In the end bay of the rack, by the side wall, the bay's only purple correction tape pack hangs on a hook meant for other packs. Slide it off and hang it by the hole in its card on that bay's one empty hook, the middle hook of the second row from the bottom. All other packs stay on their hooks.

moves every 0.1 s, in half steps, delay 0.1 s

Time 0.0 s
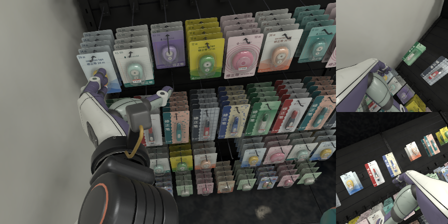C548 R616571344428520566557464573093t515490622i521603619m504605623r487605619l472601598e692631303 L478569327539523589591503459094t515510622i521397619m504395623r487394619l472399598e436620243

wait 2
Li501500500r500508502l500502501
Li502500500m501500500r500536501l501519507
Li502500500m502500500r501558485l504543503
Lr503559464l509560482
Lr505537463l509547467
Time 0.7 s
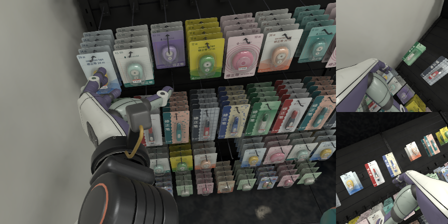C548 R616571344428520566557464573093t515490622i521603619m504605623r487605619l472601598e692631303 L478569327539523589591503459094t515510622i523397619m505395623r487431620l473420605e436620243

Lr503515473
Lr501502490l502505488
Lr500501495l501502494
L502502504502502502500t500496500i500503501m500504500r500501497l501501497
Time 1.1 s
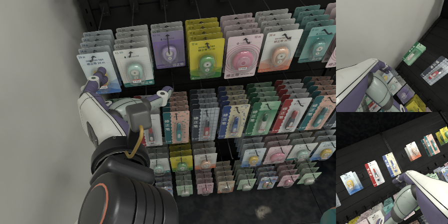C548 R616571344428520566557464573093t515490622i521603619m504605623r487605619l472601598e692631303 L478569327539523589591503459094t515510622i523397619m506395623r491468582l481467575e436620243

L503508510503506506500t500493500i500506502m500507500
L504514518505510512500t500490500i500509503m500510500
L508518527508514519500t500489500i500508502m500511500
R500498498 L509522533510518521500t500489500i500509502m500511500
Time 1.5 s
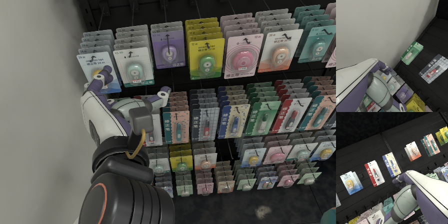C548 R616571344428520566557464573093t515490622i521603619m504605623r487605619l472601598e692631303 L479571330542523588589509455086t515503622i523403621m506402623r492469579l481468571e435624249

L511528539512520523500t500489500i500509501m500511500
L508530541518518524500t500494500i500509501m500505500
L504532543522516522500t499500500m500504500
L494538544526510518500t500501500
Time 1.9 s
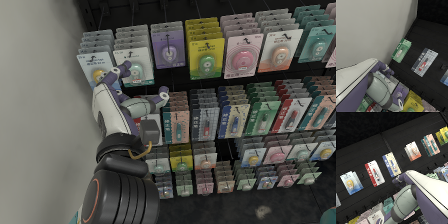C548 R616571344428520566557464573093t515490622i521603619m504605623r487605619l472601598e692631303 L481576338550522584579528446061t515490622i523414623m506415623r492469579l481468571e436644272

L482542547531502513500t500499500
L467548549532494505500t500499500i500498500
L455552552531486495500t500491499i500504500m500505499r500500498l501500498
L447552553525482486500t500498500i500499500m501500500r500500499l501500500
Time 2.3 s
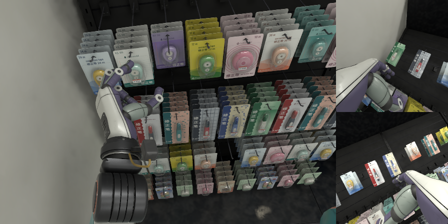C548 R616571344428520566557464573093t515490622i521603619m504605623r487605619l472601598e692631303 L477585348550509586574547452059t515490622i523416623m506417623r492469579l481468571e448672285

L445550557518480480500t500494500i500501500m500502500l501500500
L450546562512480475500t500503500i500499499m500497500l500500501
L464546569507480472500m500498500
R500500500 L490554567498480474500i500499500
